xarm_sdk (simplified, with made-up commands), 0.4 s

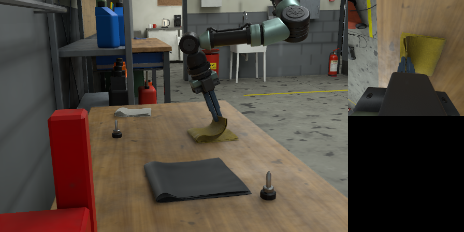R 331 94 809, -33 11 -94, 89 -29 -35, 3. Camera 1037 1028 1104, -49 -84 -24, -86 51 -3
arm.set_servo_cartesian([331.4, 94.2, 809.0, -159.6, -0.2, 71.8])
arm.set_gripper_position(32)

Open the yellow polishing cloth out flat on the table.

arm.set_servo_cartesian([340.4, 91.6, 820.8, -159.6, -0.1, 71.9])
arm.set_gripper_position(57)
